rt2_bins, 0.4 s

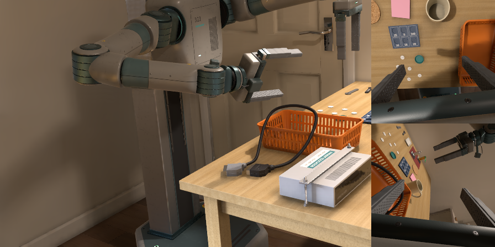R 596 -338 257, 40 91 -13, 49 -9 87, 128. L 669 -22 259, 0 0 -100, 0 -100 0, 128. Camera 1199 -1677 594, -56 77 -30, 82 56 -10

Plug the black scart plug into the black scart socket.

0 102 139 78 57 126 199 0 128 128 128 128 128 128 0
